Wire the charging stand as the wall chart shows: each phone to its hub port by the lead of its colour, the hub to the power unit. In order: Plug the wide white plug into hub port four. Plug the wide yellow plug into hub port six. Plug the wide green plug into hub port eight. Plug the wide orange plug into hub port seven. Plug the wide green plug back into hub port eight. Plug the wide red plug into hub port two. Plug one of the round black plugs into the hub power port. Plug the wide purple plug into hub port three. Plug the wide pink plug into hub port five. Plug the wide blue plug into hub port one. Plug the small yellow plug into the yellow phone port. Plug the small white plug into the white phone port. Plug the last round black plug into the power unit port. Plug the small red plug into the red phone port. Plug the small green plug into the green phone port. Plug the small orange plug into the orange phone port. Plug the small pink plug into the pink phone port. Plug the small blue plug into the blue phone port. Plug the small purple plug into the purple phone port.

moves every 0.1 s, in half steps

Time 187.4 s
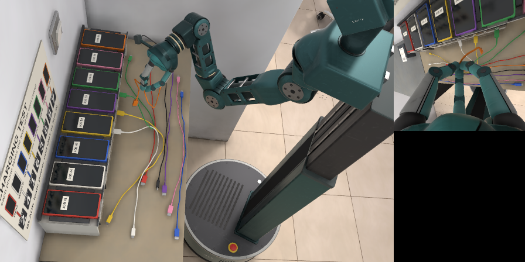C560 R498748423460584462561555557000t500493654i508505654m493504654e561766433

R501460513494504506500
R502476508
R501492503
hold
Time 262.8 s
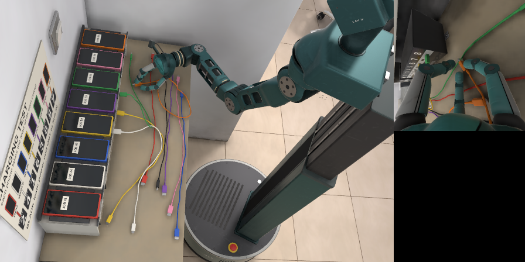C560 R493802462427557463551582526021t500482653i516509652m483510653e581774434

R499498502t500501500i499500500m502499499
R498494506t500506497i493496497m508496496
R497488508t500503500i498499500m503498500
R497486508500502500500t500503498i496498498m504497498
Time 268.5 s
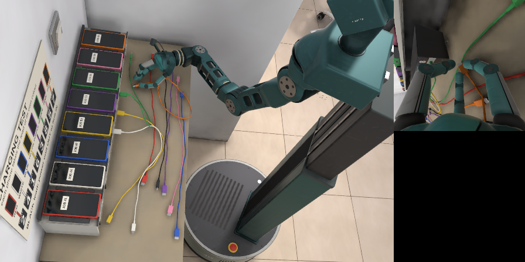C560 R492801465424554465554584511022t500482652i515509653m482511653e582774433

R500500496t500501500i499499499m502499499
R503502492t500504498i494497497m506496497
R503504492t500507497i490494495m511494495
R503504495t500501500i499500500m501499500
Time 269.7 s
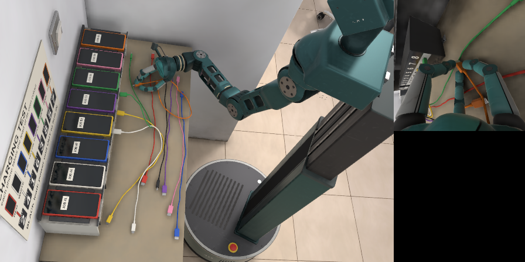C560 R492804463422555470552583520016t500483652i514508652m486508652e584776430

R500510500
R500510500
hold
hold
R500502500i503501501m498501501
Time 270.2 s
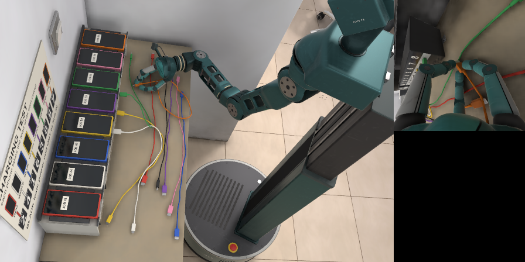C560 R492804463422555470551583520015t500483652i513508652m487508652e584776430

R500494500499500497500
R500488500502502494500m497502501
R502482501504504491500i501501500m499501500
R506482499505512484500i499500500
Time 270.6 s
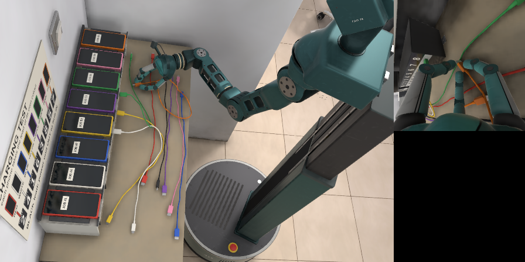C560 R493802463425560473557580520019t500483652i515509653m485509653e584777429

R510482499507520478500m501499499
R512492500507528474500
R512502503506534473500m501500500
R508506503504530476500
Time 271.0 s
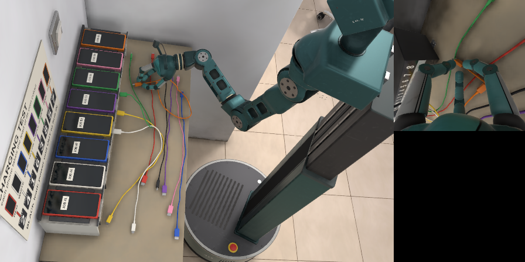C560 R496801464434575491574567509017t500483652i515508653m485508652e588779421

R500506500502522482500
R498504499502512489500
hold
hold
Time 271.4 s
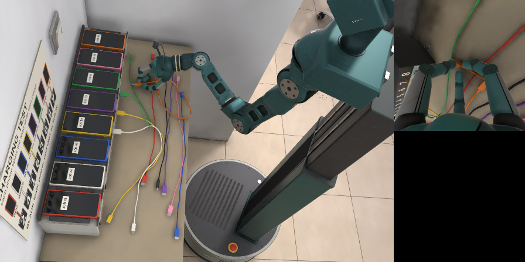C560 R495802464439579497579561504017t500483652i515508653m486508653e589780419

R502504504500508500500t500502500i498499500m502499500
R503508507500514500500t500503499i495497498m504497498
R502508504500512500500t500502500i498499500m502499500
R500508500500506500500t500503499i495497498m504497498
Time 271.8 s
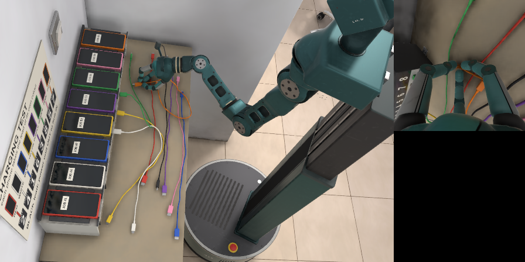C560 R496803465439579501579561498011t500485652i512507652m488507652e590780417

R498506499t500500501i501501501m499501501
R500506500i501501500
R500504500500486500500m498501501
R500502500500470500500
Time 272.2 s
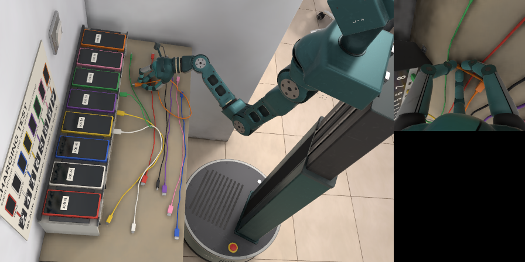C560 R496804465439579497579562504012t500485653i512507652m488507652e589780417

R500502500500462500500
R500502500500462500500t500500499
R501500498500466500500
R502500497500470500500t500501499
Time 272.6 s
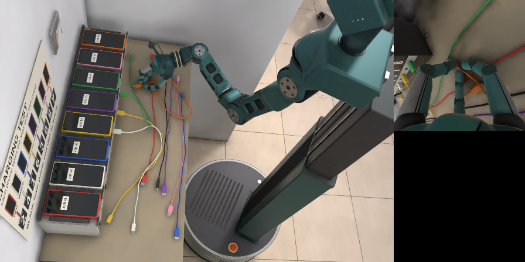C560 R496804464441579482575562524013t500485652i512507652m488507652e585777426

R501502498500474500500
R501502498500476500500
hold
Rt500501500
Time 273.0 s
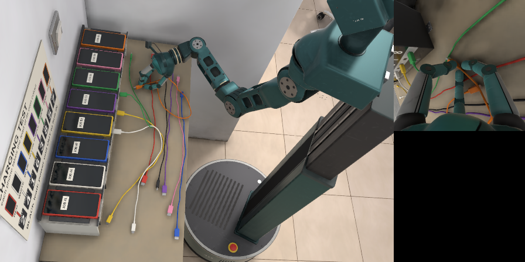C560 R496804463443578474571562534012t500485652i512507652m488507652e581775432

Rm499501501
hold
Rt500501500
hold
Rt500498500i503502500m496503501
R498498499m495503501
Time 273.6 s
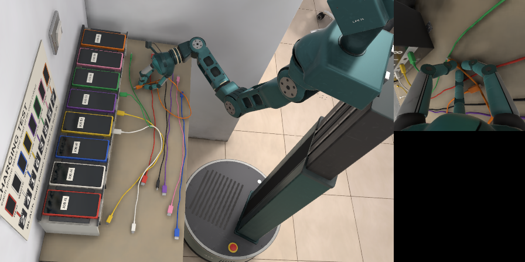C560 R497804463444578474571562534012t500485653i513507652m488507652e581775432

R498494499t500498500
R500488500m495503501
R499484502m499501500
R499482502500500500500m501499499
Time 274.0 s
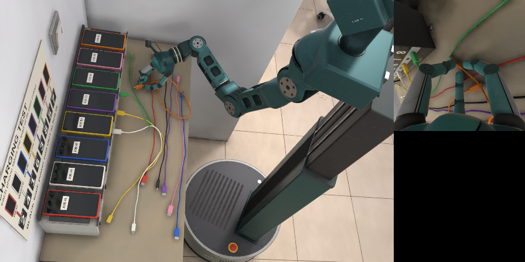C560 R496802463444579474571562534020t500483653i515509652m483510653e581775432

R500484500498498499500
R497490501492492505500
R492494502485486509500
R491496503482484510500
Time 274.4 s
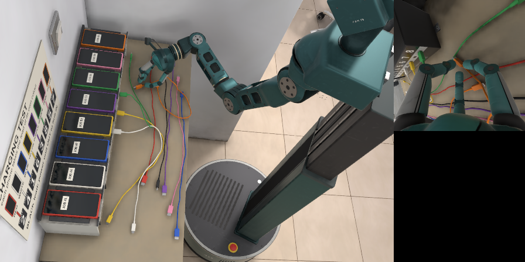C560 R496799463443575467567566534019t500483653i515509652m484509652e579773435

R491496503482484510500
R491498503482484510500
R489498502480484509500
R491500503480486509500
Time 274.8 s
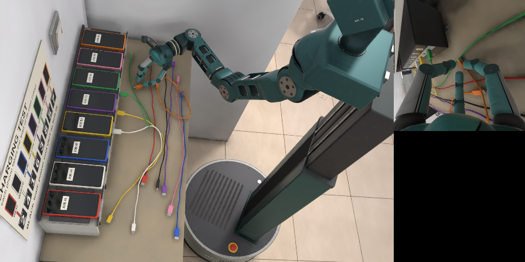C560 R494799463443565450558575531019t500483653i515509652m484509652e574767444

R492504505480488509500
R493506503482490505500
R494506501486492503500
R496504500488492504500
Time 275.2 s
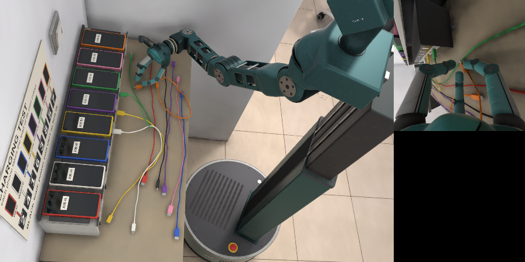C560 R492799464444555438552581525019t500483653i515509652m484509652e568757453

R498500499491494503500
hold
R501502498498500499500
hold
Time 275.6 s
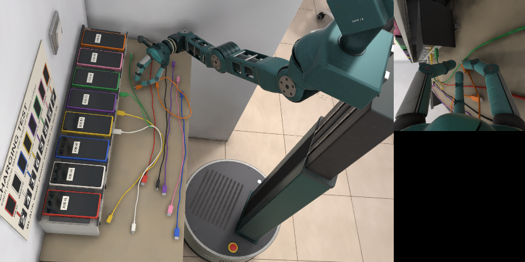C560 R492799463445551434550583523019t500483653i515509652m484509652e564749459

hold
hold
R499504502498508499500
R502504501498516499500
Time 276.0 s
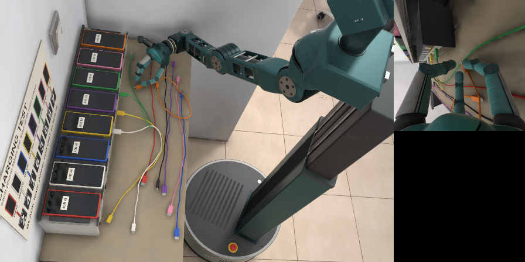C560 R492799464444551435551583521019t500483653i515509652m484509652e566752457

R505502496497518501500
R505498496497520501500
R501500498498522499500
R498502499501520498500
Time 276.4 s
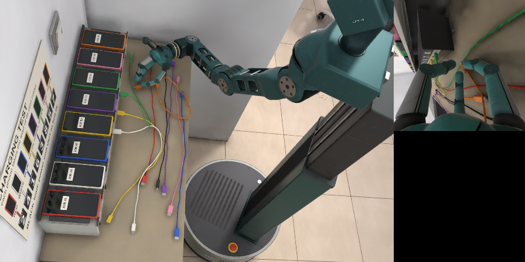C560 R492800463436551443554583513019t500483653i515509652m484509652e574765446

R497502501
R499504502
R499504502500500500500
R500506500
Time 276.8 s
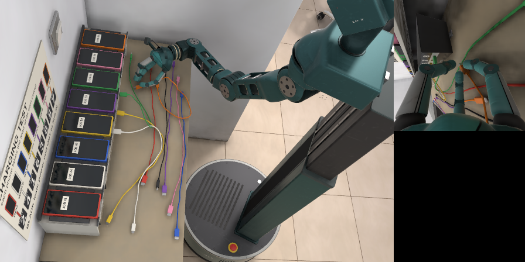C560 R492800464433552446555583511019t500483653i515509652m484509652e575767444

R500506500
R501504498
R502504497
R504504493m500500501
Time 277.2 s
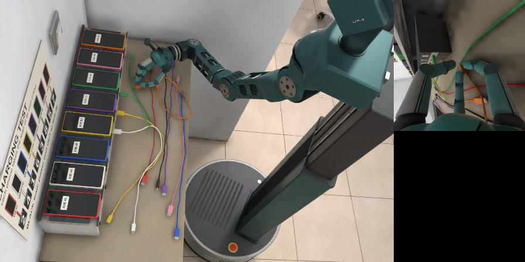C560 R492801463433551446555583510017t500483653i515509652m486508652e576767443

R504502493
R504502493
R504502493m497501502
R503504492
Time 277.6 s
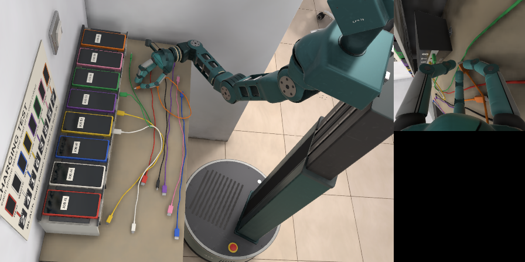C560 R493801462433552446555583510017t500483653i515509652m486508652e577769442

R503504492m498501501
hold
R501500498m500500499
hold
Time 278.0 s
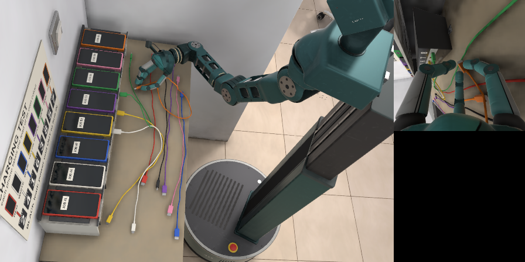C560 R493802461433552446555583510019t500483653i515509652m484509653e577770441

hold
hold
hold
hold
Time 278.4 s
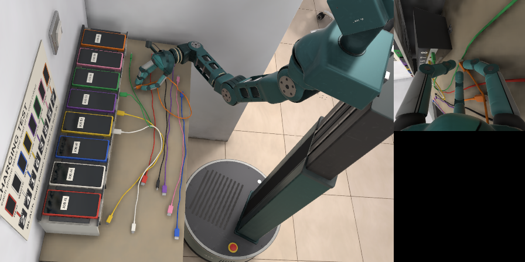C560 R493802461433552446555583511018t500483653i515509652m485509652e577770441

hold
hold
hold
Rt500501500
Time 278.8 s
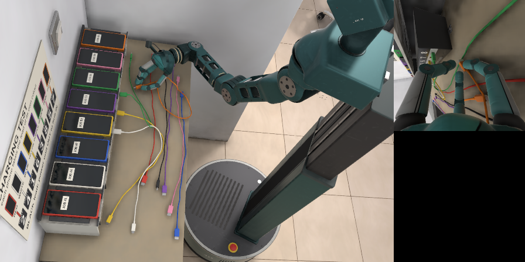C560 R493802461433552446555583511018t500483653i515509652m485509652e577770441

R500496500t500502499i499499499m502499499
R499492502t500506498i493496497m507496497
R497492505t500501500i499499500m501499500
R496494509t500504498i494497497m506497497
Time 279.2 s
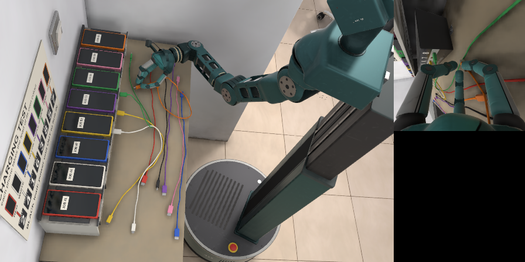C560 R493800461433552446555583511010t500487651i511507650m489507651e577769441

R494498513t500498501i502501502m498501502
R492500512t500498501
R495502508
R498504503
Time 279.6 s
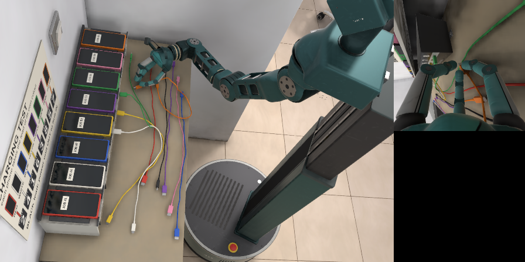C560 R492800464433552446555583511013t500485652i513507652m487507652e575767444

R500506500
R500506500
R501504498
R503504495
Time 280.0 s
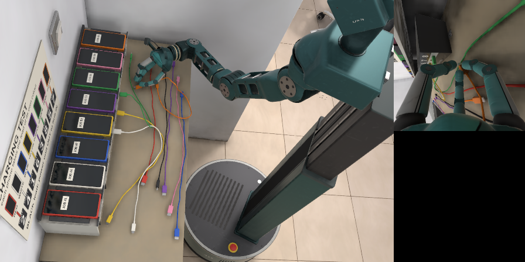C560 R492801464433551446555583511013t500485652i513508652m488507652e575767444

R504504493m498501500
R504502493m497502501
R504502493
R504504493m496502502
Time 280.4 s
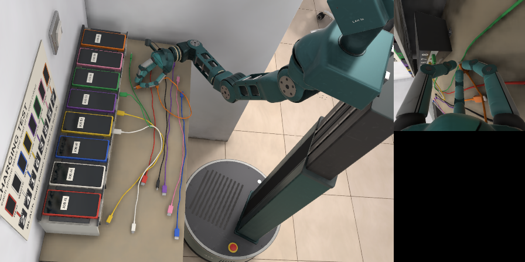C560 R493801463433551446555583511013t500485652i513508652m488507651e576768442

Rm496502502
Rm496502502
Rm496502502
hold
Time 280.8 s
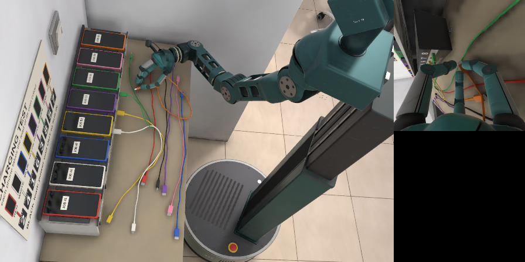C560 R493801462433551446555583511015t500485652i513508652m485509653e577769442

hold
Rm501499500
Rm502499499
hold
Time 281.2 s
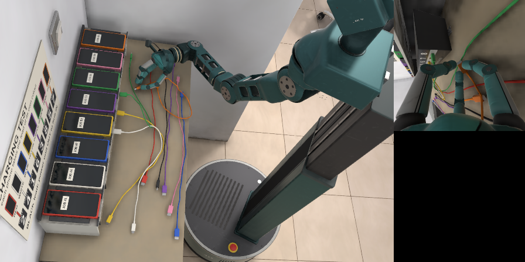C560 R493802462433552446555583511015t500485652i513508652m485509653e577769442

R499502497m502499499
R499504497
R501504498502500501500
R501504498505500503500
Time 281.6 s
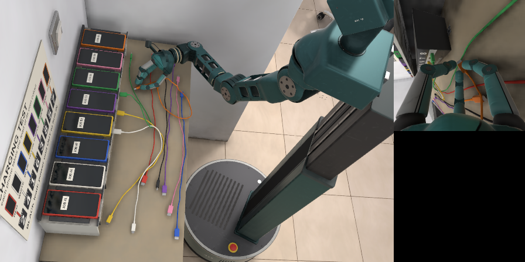C560 R493802462433552447555583511014t500485652i513508652m486508653e577769441

R501504498507500504500
R501502498507500504500
R500502500505500503500
R500504500503500502500
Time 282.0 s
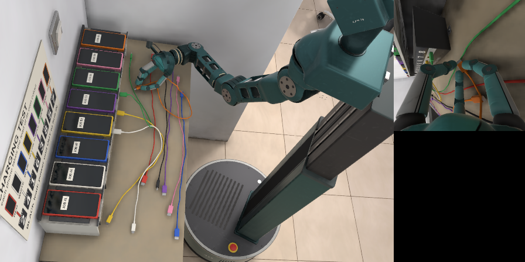C560 R493802461431552449553584515014t500485652i513508652m486508653e577770441

hold
hold
Rt500499500i501501500
R497502501504500500500t500497500i503502500m499501499
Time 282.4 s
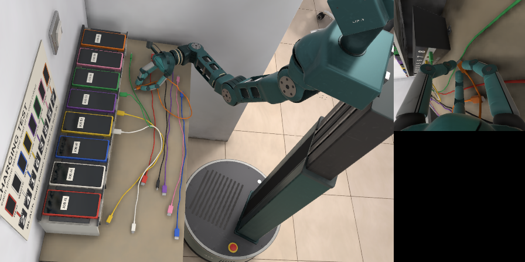C560 R493803461431552449552584515015t500484652i513507652m486508653e578770440

R497502501509500501500i504502501
R497504501511500505500i504502501
R500506500512500508500m499501500
R501506498513500509500
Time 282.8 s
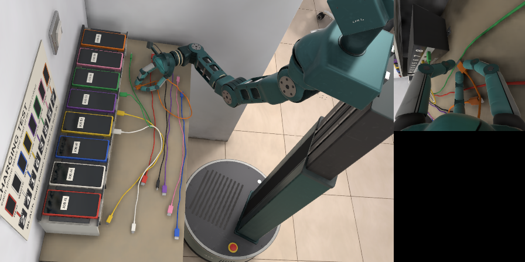C560 R493803461429553454549584523019t500482652i515509652m484509652e578771439

R501506498513500506500
R500508500508500503500
R500508500503500502500i503502501
R500510500m500500501
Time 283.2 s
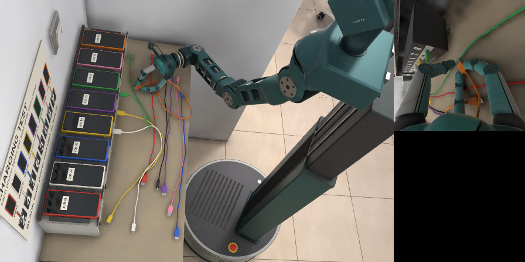C560 R493804461427553457546585527019t500482652i515509652m484509652e579771438

R500512500m500500501
hold
hold
R497512501i503502502
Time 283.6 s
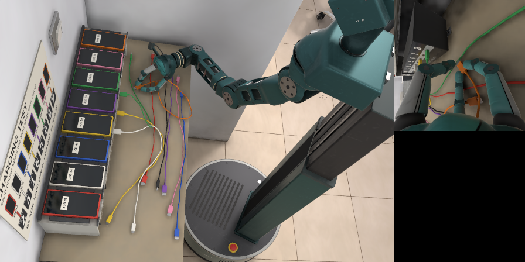C560 R493804461427553457545585527019t500482652i515509652m485509652e579771438

hold
Rm499501501
hold
Rt500503500i502501501
Rt500505500i501501501
R497514501t500505500
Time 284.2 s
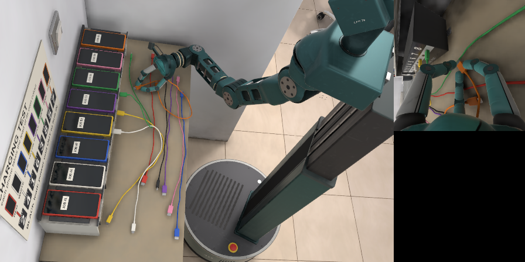C560 R493804461427553457546585527016t500485652i515509652m485509652e579771438

Rt500502499i497498499m503498499
R498516499t500505497i490494496m510494496
R498518499t500510494i484491492m516491492
R498518499t500511494i482490490m518490490
